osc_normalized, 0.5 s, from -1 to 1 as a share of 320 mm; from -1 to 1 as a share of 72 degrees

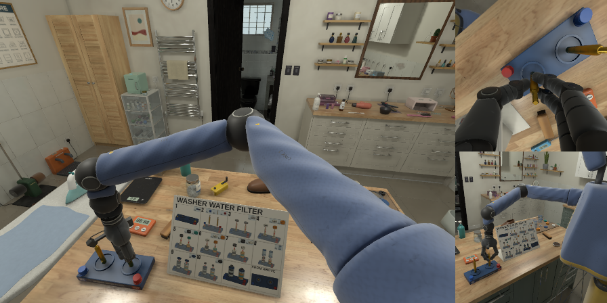R 669 210 107, 0 1 -100, 88 48 1, 0, tips 0 -12 176, 15 11 178, -15 10 178. Base. Camera 145 -24 803, 83 -22 -51, -25 -97 0

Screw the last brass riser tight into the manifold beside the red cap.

[0.003, -0.002, 0.001, 0.001, 0.000, 0.268, 0.81, 0.000, -0.041, 0.009, 0.000, 0.041, 0.005, 0.000, 0.044, 0.005, 0.000, 0.000, 0.000]
